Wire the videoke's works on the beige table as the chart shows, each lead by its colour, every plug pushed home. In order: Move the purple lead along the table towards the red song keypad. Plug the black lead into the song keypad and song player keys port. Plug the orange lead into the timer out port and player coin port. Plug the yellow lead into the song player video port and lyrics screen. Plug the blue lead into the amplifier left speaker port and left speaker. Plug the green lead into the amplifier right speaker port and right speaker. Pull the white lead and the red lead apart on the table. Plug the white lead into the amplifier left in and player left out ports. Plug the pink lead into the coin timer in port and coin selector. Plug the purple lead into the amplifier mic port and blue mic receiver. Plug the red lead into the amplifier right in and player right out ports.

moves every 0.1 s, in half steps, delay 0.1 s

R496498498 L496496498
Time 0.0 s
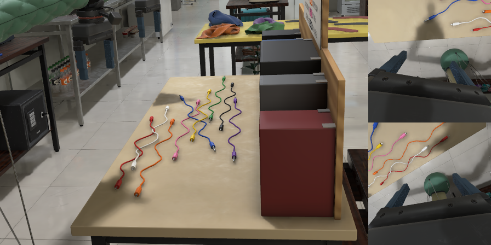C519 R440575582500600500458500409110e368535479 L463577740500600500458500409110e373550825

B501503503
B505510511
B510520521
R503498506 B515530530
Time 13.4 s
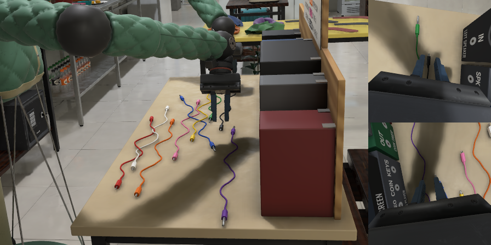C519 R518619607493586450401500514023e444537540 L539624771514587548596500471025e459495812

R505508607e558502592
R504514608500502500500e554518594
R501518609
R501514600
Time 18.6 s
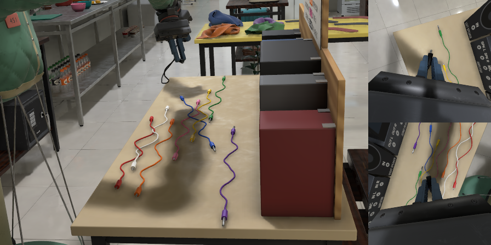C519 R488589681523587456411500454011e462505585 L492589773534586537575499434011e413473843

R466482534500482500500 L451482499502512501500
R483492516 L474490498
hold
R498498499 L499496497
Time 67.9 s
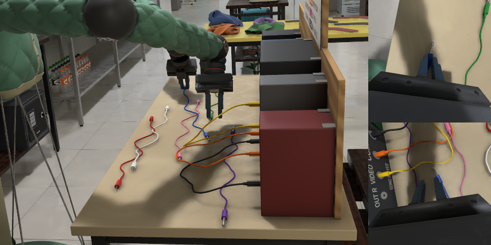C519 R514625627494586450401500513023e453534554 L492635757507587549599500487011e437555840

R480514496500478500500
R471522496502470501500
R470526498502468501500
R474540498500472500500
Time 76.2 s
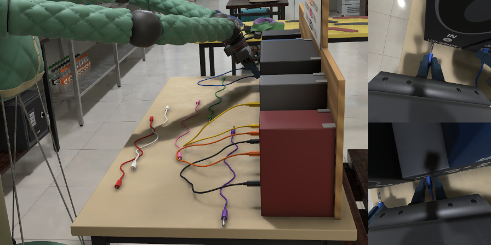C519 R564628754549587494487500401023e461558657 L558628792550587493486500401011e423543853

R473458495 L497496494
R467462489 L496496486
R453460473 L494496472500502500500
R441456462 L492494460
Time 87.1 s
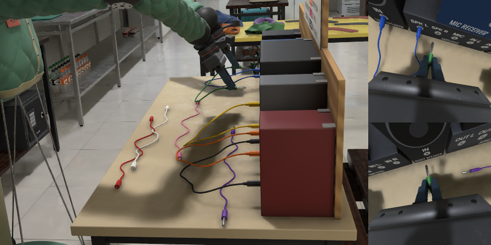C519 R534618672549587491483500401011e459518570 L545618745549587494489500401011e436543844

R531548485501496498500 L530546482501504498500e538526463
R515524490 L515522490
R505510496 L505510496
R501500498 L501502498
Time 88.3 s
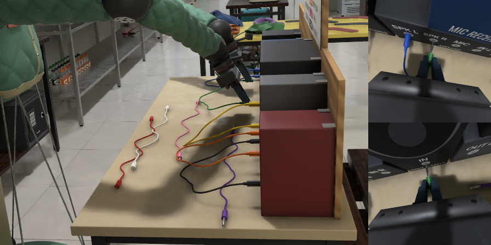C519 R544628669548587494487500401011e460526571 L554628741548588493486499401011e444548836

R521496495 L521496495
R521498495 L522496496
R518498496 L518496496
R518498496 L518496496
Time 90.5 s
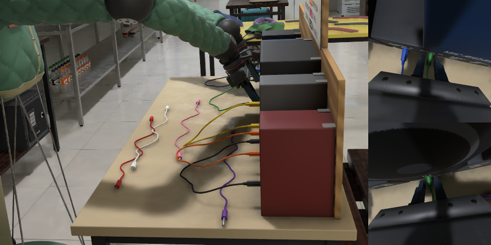C519 R551625668549587493486500401023e461525572 L561625740548587493486500401023e447547833

R449424455501516498500e484452467 L454462485502484496500
R444422434500524500500e477454454 L451476477501476498500
R443426420500528500500 L451488472500472500500
R442434417499530502500 L454496471500470500500
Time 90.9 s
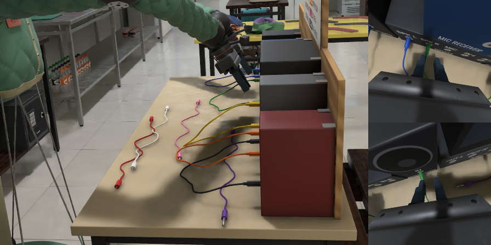C519 R542612660549586488476501403023e457516564 L553619738550586498497500400023e446546834

R442436417499530502500 L453498473500470500500e521510477
R438442415499532502500 L449498473500470500500e522510475
R435450414500532500500 L445496471500470500500e523512474
R431464412500532500500 L442496469500468500500e524516472
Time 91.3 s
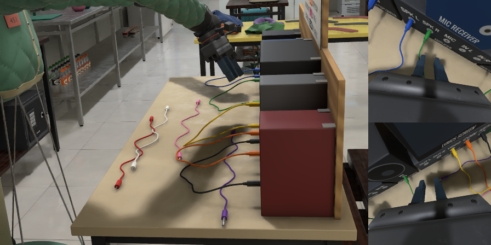C519 R530600644545586478457500410023e448507551 L543619733550586509518500402023e448547832

R427472407500534500500 L439498470502466501500e529512466
R424486408499534502500 L439498470502466501500
R422492407499536502500 L435496468500466500500
R421498406499536502500 L434498472499466502500
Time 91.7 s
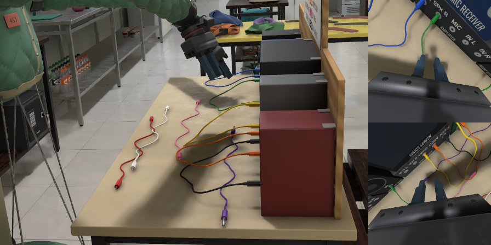C519 R516594626540586469437501422023e438503537 L531619726546586520540500408023e452549827

R419500405499536502500e451504443 L432498471499466502500
R419500405499534502500e446504440 L433496469502466501500
R419498405500534500500e441506440 L431498468502464501500
R417498404500536500500 L429498467500464500500
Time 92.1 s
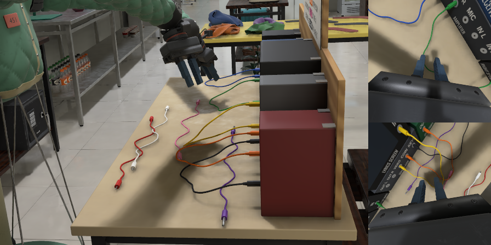C519 R498594605530586459419500442023e423503520 L516619720539587532564500423023e457553820

R418500407499536502500 L432496471500466500500
R418502407499536502500 L432498471502466501500e526526455
R421506411499534502500 L434498470502466501500e531506455
R424516412499532502500 L434500470500468500500e535478455
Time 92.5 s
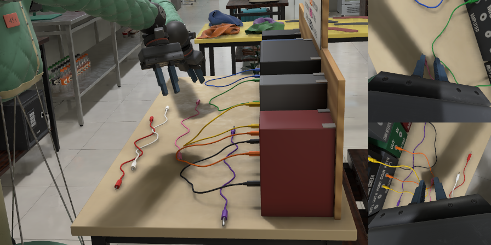C519 R483594588520586454408501461023e411505511 L504619715531587539579500438023e460557815

R427526416500532500500 L438502472500468500500e537462456
R432540423500530500500 L441506475500470500500e533466459
R437552431500528500500 L446508478500472500500e529476459
R440566434499526502500 L449512480499474502500e525482461
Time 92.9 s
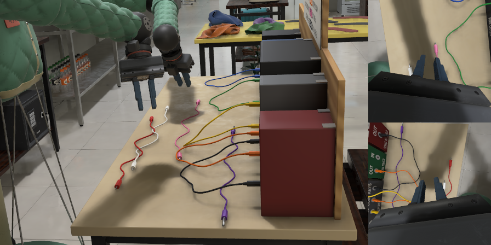C519 R467601569508587451401501485023e392513498 L490620708521586546592499460023e467550805

R442572438499524502500 L453512482499476502500e523482460
R444576439499524502500 L453514482499476502500e518500466
R447574442500522500500 L455512483500476500500e507540474
R458560455498518499500 L463510485500482500500e492582489
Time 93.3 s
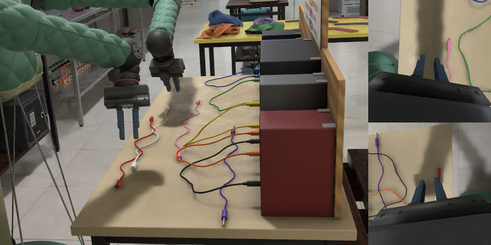C519 R457615557500587450400500500023e384519493 L482623704513586549597500474023e470548801

R469540472498512499500e482532491 L473508490499488502500e482596495
R482520486500506500500e488530493 L487506500499494502500e485568499
R490508493500504500500e495524497 L494502503
R495502497e504518502
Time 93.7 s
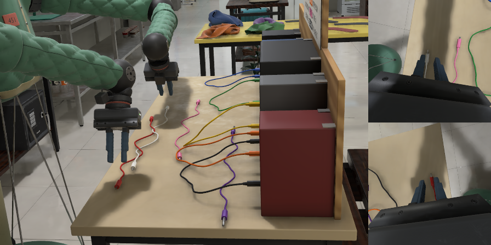C519 R450625550495586450400500510023e377525490 L476625702508587549599500484023e468563800

Re508506502
hold
hold
hold
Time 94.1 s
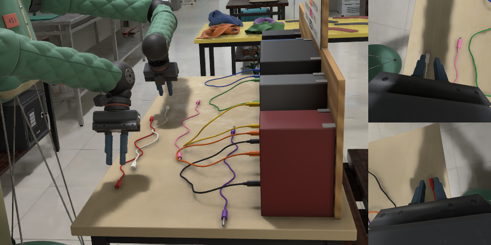C519 R450625549495586450401500511023e376527490 L476625702508587549599500484023e467564800

L499498502
R500496504
R500496504
R500496504
hold
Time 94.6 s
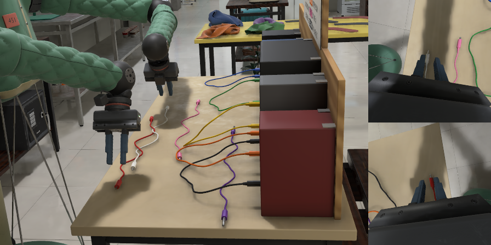C519 R450625550495586450401500511023e377527490 L476625702508587549599500484023e467564800

hold
R497512501 L495514504500498500500e496518498
R496532500 L494532508e489536499
R495552502 L494554508e488542496
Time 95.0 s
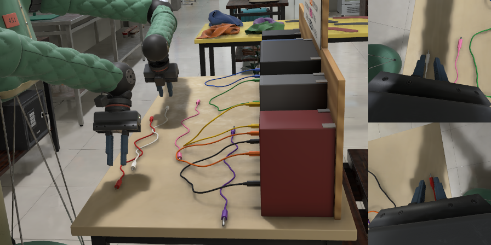C519 R450628550495586450401500511023e378528490 L475628702507587550599500485023e466567800

R497560501 L497562505e492534494
R497550501 L499550502499500497500e497522492
R499528502 L497528501
L497510501
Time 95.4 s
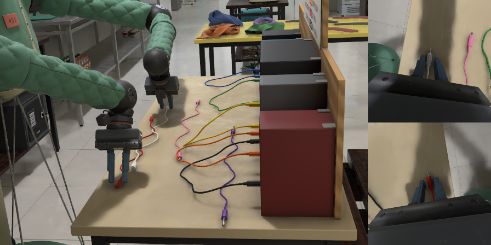C519 R450638550494586450401500511023e381531491 L476638703508586550599500485023e465571800

R498498504
hold
R499496502500500500477 L499498502500500500477
L499498502
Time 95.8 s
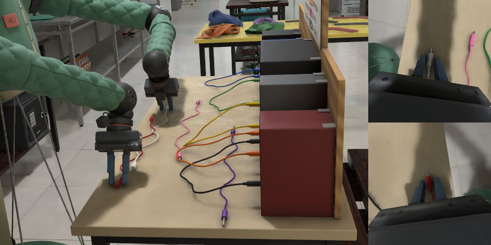C519 R449639550495586450401500511023e381532492 L475639703508587549599499485023e465572800

hold
R497498501
hold
hold
hold
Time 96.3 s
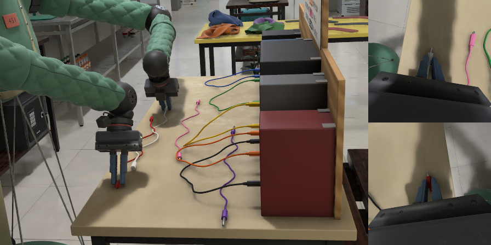C519 R450639550495586450401500511011e381532492 L475639703508586550599500485011e465572800

hold
L498498504
L499498506
hold
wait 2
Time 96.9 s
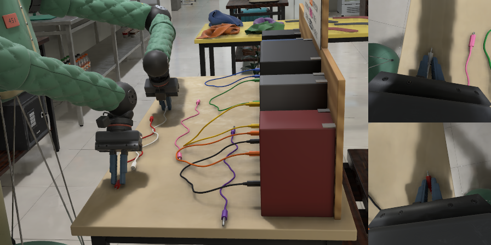C519 R450639550495586450401500511011e381532492 L475639703508586550599500485011e465572800

R495486484 L500488521
R494476465 L504478543
R492474455 L507474569
R491480457500502500500 L508480588e464466572
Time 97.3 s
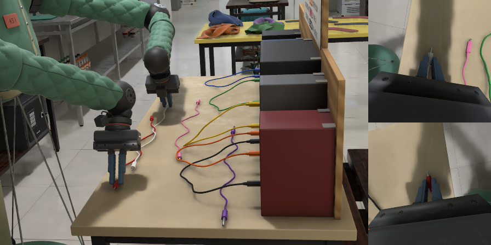C519 R449636545495587450401500511011e377531490 L476636708508587549599500485011e463570804

R493488462e469508490 L513490600500498500500e456466579
R494494468e472518492 L513496600e452472574
R494498468 L513500600e447476574
R494498468 L511498599e445476570
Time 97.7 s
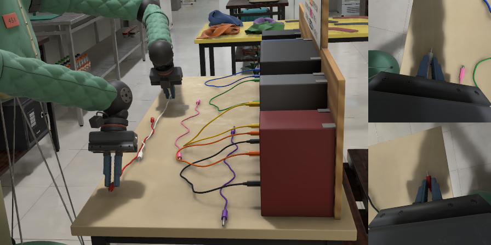C519 R448635537494587451401500512011e368532487 L479635728508587549599500486011e454564821

R494496468498502499500 L511498599e444474568
R494496469 L512498601e443470565
R494496469 L512498601
R494498469 L513498600
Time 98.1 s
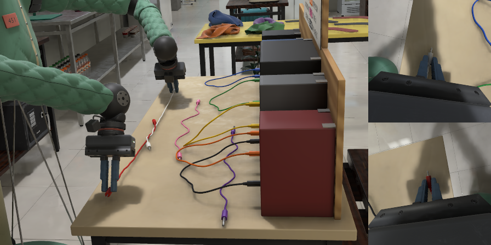C519 R447635531494587450401500512011e362533486 L482635748508587549599500485011e441557836

R494498468 L512498601
R494496469 L512498601500498500500
R494496468500502500500 L512498601e443472544
R494498468 L511498599
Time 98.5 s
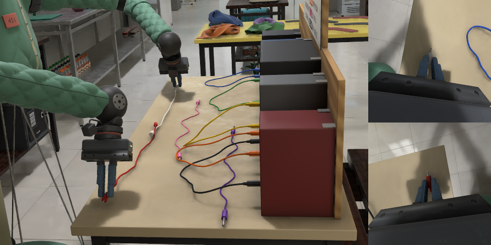C519 R446635524494586450401500513011e357533485 L485635769507587549599500486011e427553848

R495502466 L512496585
R493508462 L509498577
R493514462 L506498557
R494516468 L503498538
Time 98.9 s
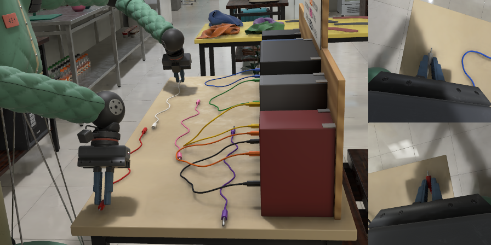C519 R445636517493587450401500513011e352534484 L487635786507587549599500486011e415548857

R496512478 L501498523
R497504489 L501498512
R497500496 L500498504
hold
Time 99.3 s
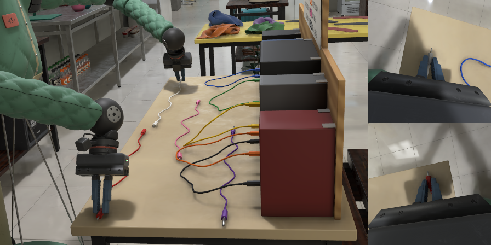C519 R444639512493587450401500513011e349535484 L488635790507587550599500486011e412547859

hold
hold
R498496499
hold
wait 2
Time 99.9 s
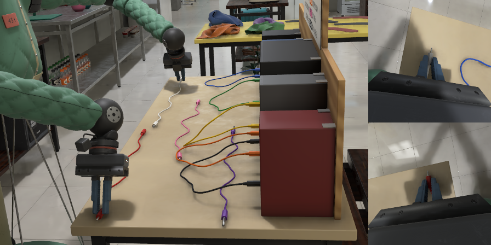C519 R444639512493587450401500513011e349535484 L488635790507587550599500486011e412547859

R497498501500502500512
hold
hold
R499496502
hold
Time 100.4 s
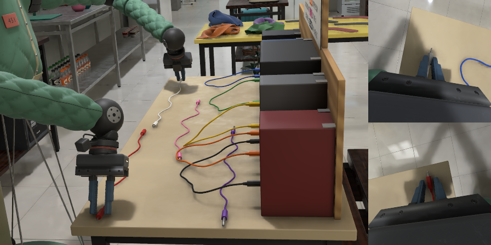C519 R444639512493587450401500514023e349535484 L488635790507587550599500486011e412547859

hold
R497486501
R498464504
R501440516e503486499
R505422539e512480499
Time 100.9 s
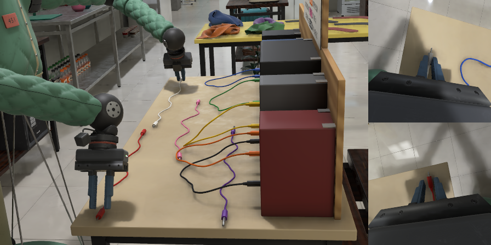C519 R444634513493587450401500514023e348534484 L488635790507587550599500486011e412547859

R508414561e528480503 L497498501
R510414575e542480506
R510420580
R512418581500502500500
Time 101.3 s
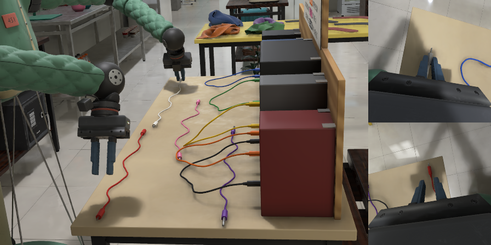C519 R447616527493587450401500514023e353529484 L488635790507587550599500486011e412547859

R511418583
R509424582
R511432587e578470519
R511444590500502500500e587466523
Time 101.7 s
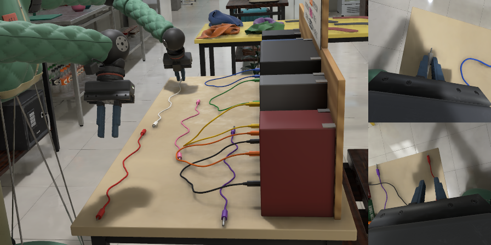C519 R449601545493587451401500515023e364525487 L488635790507587549599500486011e412547859

R513456595
R513472600
R515482605
R515492609500502500500e618484551
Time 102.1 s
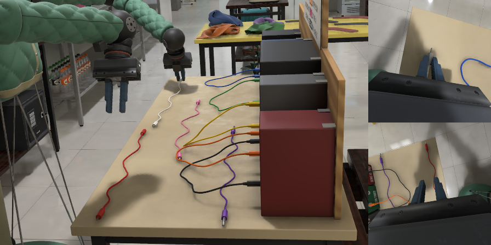C519 R452594562493586450401501515023e378520491 L488635790507587549599500486011e412546859

R514498611e623466563
R514498611502502501500e622454573
R513496613502502501500e619464579
R514498611e614464585
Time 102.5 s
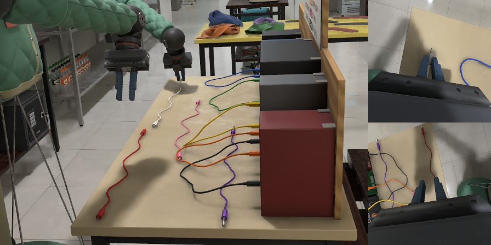C519 R456594588492586450401500517023e407512506 L488635790507587549599500486011e412547859

R514498611e611456595
R515498608500502500500e603470595
R514498611e599492595
R514504607e588506590
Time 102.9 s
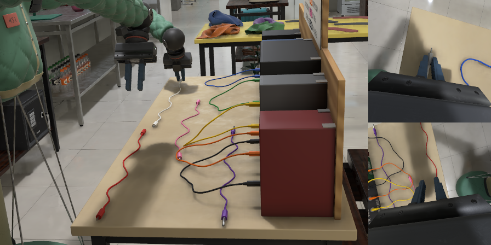C519 R459594609491586450402500518023e423506520 L488635790507587549599500486011e412547859

R512510601503502499500e579510589
R513522600
R511534594
R511548590
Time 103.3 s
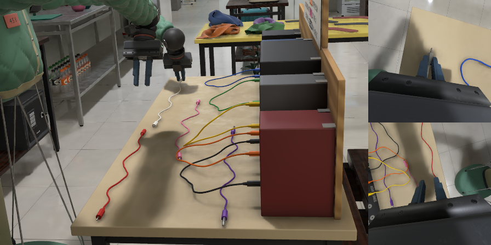C519 R463597630490586451402500519023e440507538 L488635790507587549599500486011e412547859

R511562583
R510572580
R507576576501502498500
R508578574e546558585
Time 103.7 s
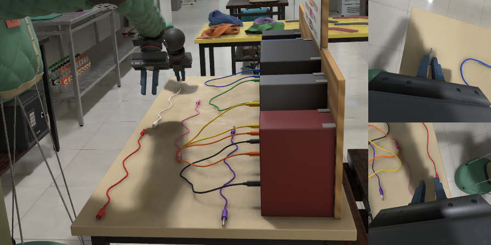C519 R466613650490586450402500519023e455519560 L488635790507587549599500486011e412547859

R508564563
R504548548
R500530530
R500516513
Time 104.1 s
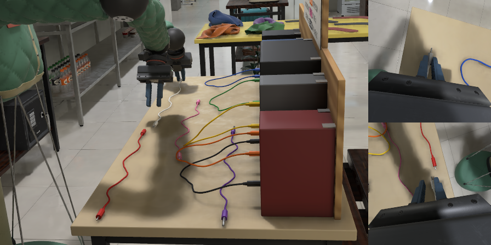C519 R467623659490586450402500520023e460526570 L488635790507587549599500486011e412547859

R499506506
hold
hold
hold
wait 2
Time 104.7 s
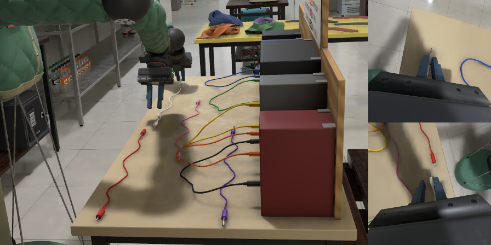C519 R467625661491587451402500520023e461528572 L488635790507587549599500486011e412547859

R497498494
hold
hold
hold
R496514498
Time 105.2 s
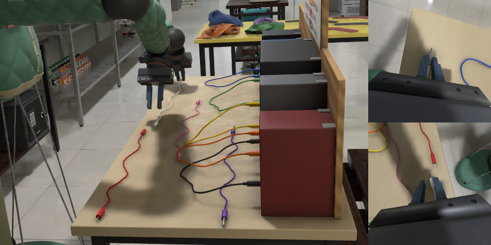C519 R467625660491587451402500520023e461528572 L488635790507587549599500486011e412547859

R496534500500502500500
R496554500
R497560501
R496548500
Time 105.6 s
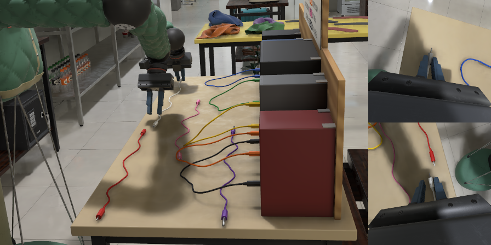C519 R467633661490586451402500521023e461534574 L488635790507587549599500486011e412547859

R496526498
R496510498
R498502499
hold
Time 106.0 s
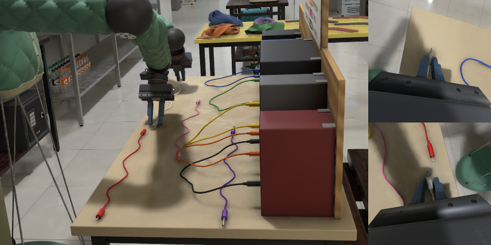C519 R467639660490586451402500521023e461537574 L488635790507587549599500486011e412547859

R498498499500500500477
hold
hold
hold
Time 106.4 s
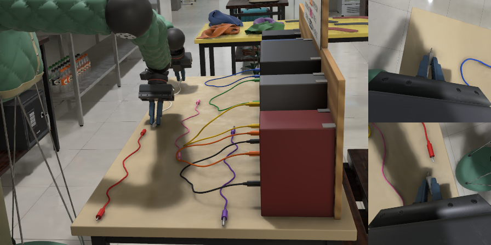C519 R467639661490586451402500521011e461537574 L488635790507587549599500486011e412547859

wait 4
R498474499500498500500 L497480496500502500500
R500448500500494500500 L498462495500506500500
R504424502500488500500 L501442489500512500500
R506418501500480500500e501444503 L506434480500518500500e508480497
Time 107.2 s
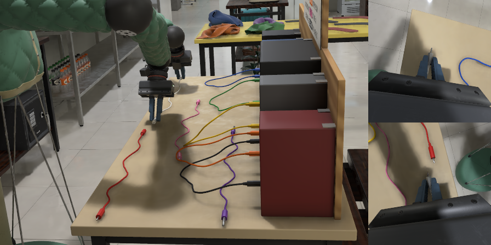C519 R467634661491586451402500519011e461534574 L488632790508587549599500485011e411546859

R518418500500472500500e500438504 L515430467501526498500
R529432497500466500500 L521436457501532498500
R534440495500462500500 L523440451502536501500
R534442495500462500500 L526442450502538501500
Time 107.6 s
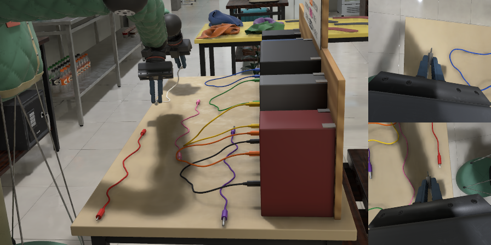C519 R471619661500587450400500500011e461521573 L490619784517587547595499468011e412542859

R533442497500460500500 L525442448500538500500
R533446497500460500500 L525444448500538500500
R537450495500460500500 L527450444500538500500
R540458492500462500500 L531458442498538499500
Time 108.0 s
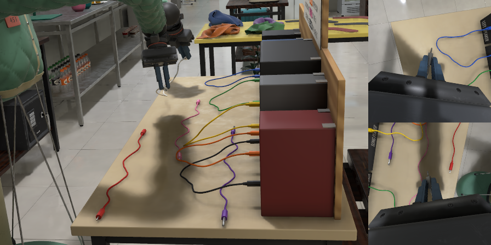C519 R478608661514587452404500472011e459511571 L496608774528587541583500444011e416540857

R543466491501462498500 L536464440498538499500
R547470489501460498500 L540470437500538500500e542492477
R550476486501460498500 L541476436501536498500
R554482483500460500500e488484480 L543480432501538498500
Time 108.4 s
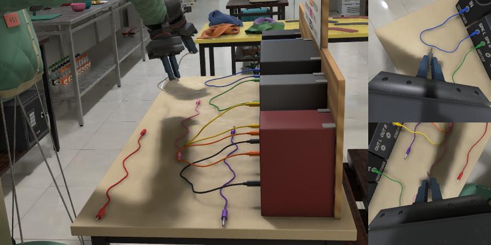C519 R487601659526587458415500447011e456505567 L504601762538587532565500424011e422539854

R555488482500460500500 L545488429500538500500
R557492482500460500500 L547492428500538500500
R558496481501462498500 L547496428498538499500
R558494481501462498500 L546494429498538499500
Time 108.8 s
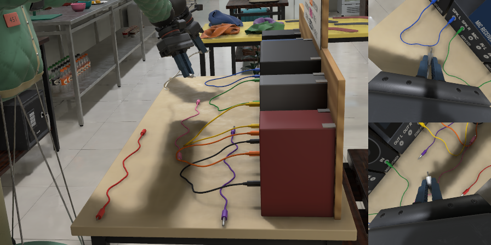C519 R501599655538587468436499423011e452501559 L514599746546587520539500408011e433538846

R556494480501460498500 L547494428498538499500
R555496482501462498500 L546496429500536500500e548502460
R556504480500466500500 L545504431500534500500e546506461
R558514481500466500500 L549512433498532499500e547506457
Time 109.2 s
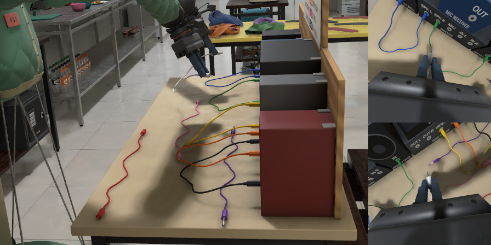C519 R513599652546587479459500409011e448502552 L525598732549587507514500401011e442539839

R559530479501472498500e499530488 L550530443498528499500
R557548478501476498500 L554544449501524498500
R560558477501482498500 L556560455501518498500
R558576476500486500500 L556576462500512500500
